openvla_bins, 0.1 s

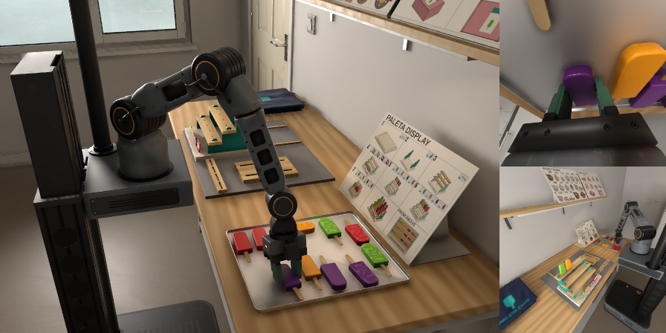R 92 267 1139, 9 97 22, 93 -16 32, 39. Base. Camera 775, -1 -89 -45

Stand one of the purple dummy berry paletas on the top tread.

128 122 126 128 128 128 80 128 128 128
